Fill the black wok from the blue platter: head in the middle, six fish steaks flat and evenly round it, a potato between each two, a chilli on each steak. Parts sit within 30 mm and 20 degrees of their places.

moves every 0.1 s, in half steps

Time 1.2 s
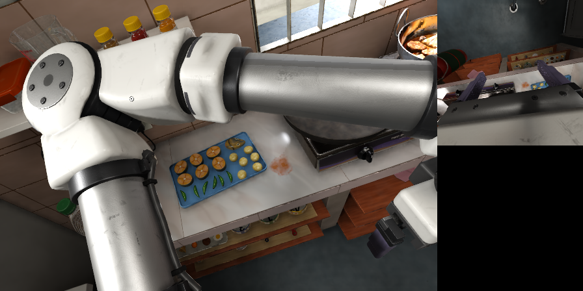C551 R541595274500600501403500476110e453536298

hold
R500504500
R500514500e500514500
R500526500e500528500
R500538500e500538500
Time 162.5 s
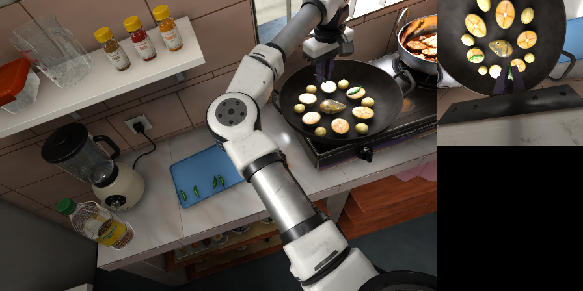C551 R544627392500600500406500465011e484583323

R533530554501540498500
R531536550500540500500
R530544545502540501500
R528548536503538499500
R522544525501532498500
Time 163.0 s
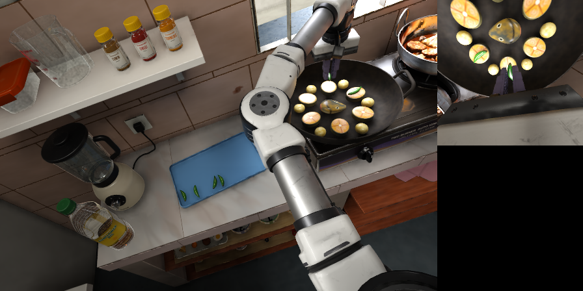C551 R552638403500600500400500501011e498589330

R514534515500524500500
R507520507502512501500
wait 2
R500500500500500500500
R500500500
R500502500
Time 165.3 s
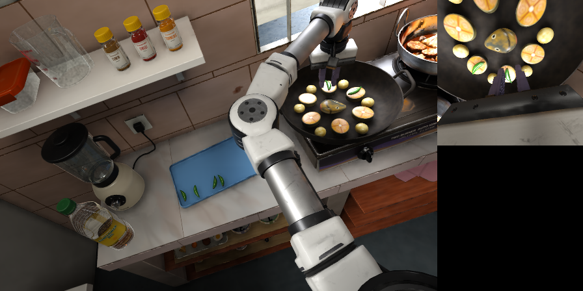C551 R548639397500600501400500506026e492591328

R442458419498490499500
R434466416498490499500
R430474415498490499500
R424482416498490499500
R422490419498490499500
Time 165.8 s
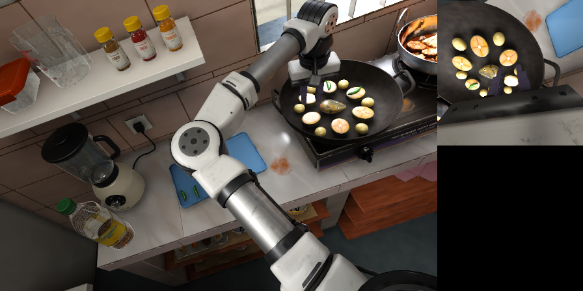C551 R530632375500600501400500497026e468586313

R417500423497488501500
R415508427497488501500
R411514432498490499500
R409518438500490500500
R407524445499490502500
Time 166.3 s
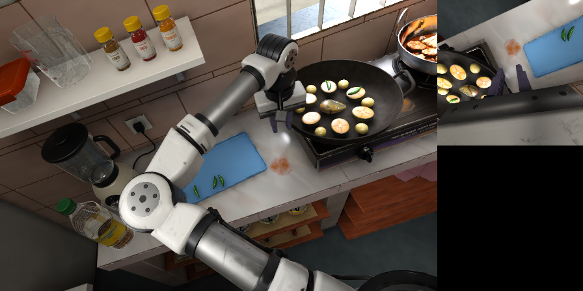C551 R506635357500600501401500487026e448588291

R406530450497490501500
R404536453498490499500
R402538459500488500500
R402542466500488500500
R403544472499490502500
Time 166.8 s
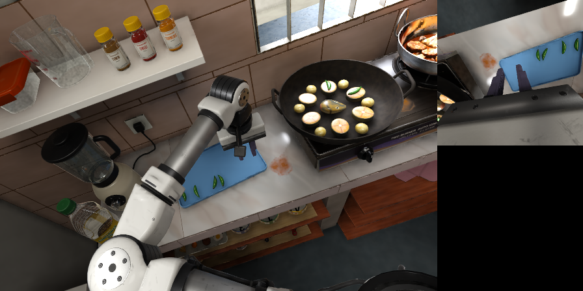C551 R480645346501600500403501477026e437594269

R402546476499490502500
R402546481500490500500
R401548485500490500500e491534453
R400548490500490500500
R401548495500490500500
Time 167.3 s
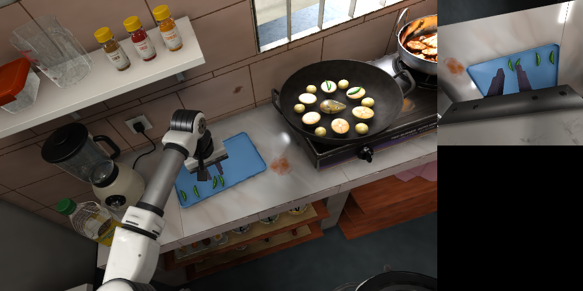C551 R454658342501600500405501468026e434603254

R402548498502490501500
R410548501501490503500
R424546504499492502500
R446536504
R467526502500498500500
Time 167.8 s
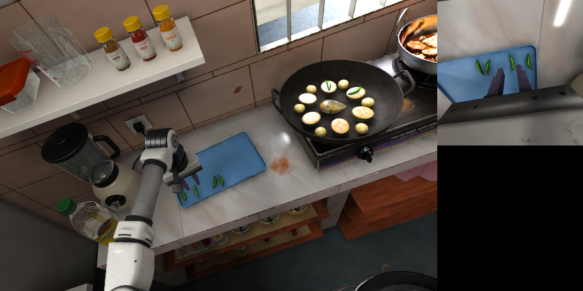C551 R434669343501600500407500462026e434608252

R486514503502498501500
hold
R500500500
hold
R500502500500498500500
R503518502500494500500
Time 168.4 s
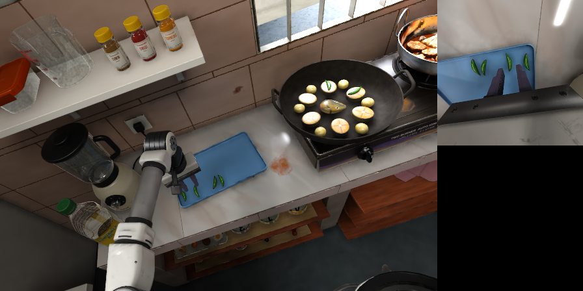C551 R433670343500600500408500461026e434609252

R504536501500490500500
R504544501500492500500
R502542501
R500530500
R500518500
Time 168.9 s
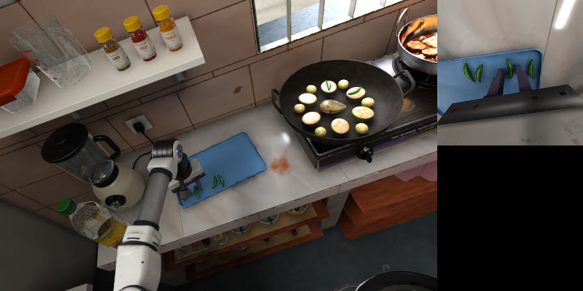C551 R434680343500600500410500456026e434614252

hold
R500502500
R500500500500500500484
hold
hold
hold
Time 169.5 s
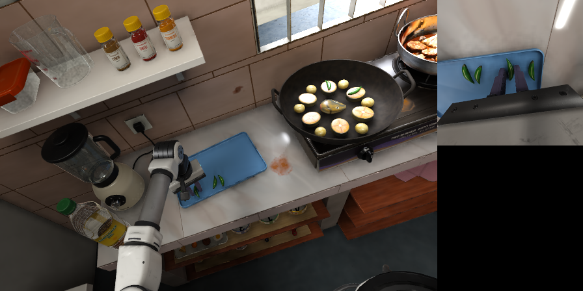C551 R434681343500600500410500456013e434614252

hold
hold
hold
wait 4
R498486499
R501470498500498500500
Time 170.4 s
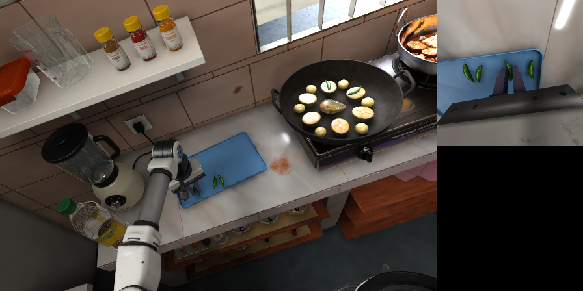C551 R433679343500600500410500456012e434613252

R509456497500486500500
R518450495498474499500
R526450494498466499500
R532452493500462500500
R537456492499462502500
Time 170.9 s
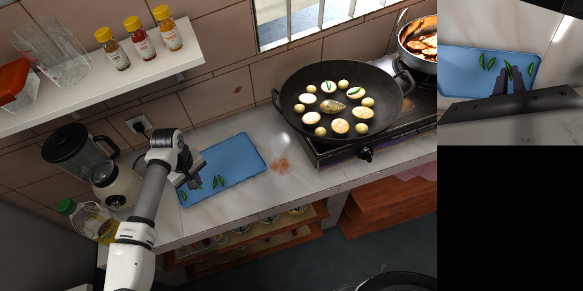C551 R440666342500600500425500434012e434607251

R539456493500462500500
R539458493500462500500
R539460493498460499500
R539460496498460499500
R541462497500460500500
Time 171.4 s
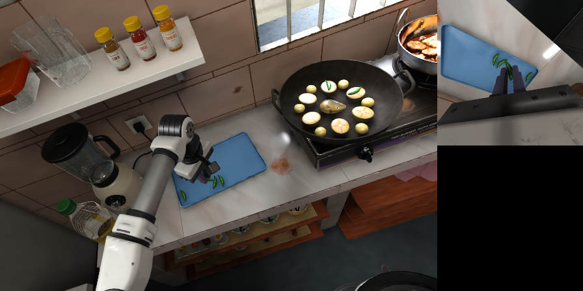C551 R450655340500600500453500412012e434601251

R541462497500462500500
R541464497500462500500e502486508
R542466500500460500500
R543466501500460500500
R543466501498460499500
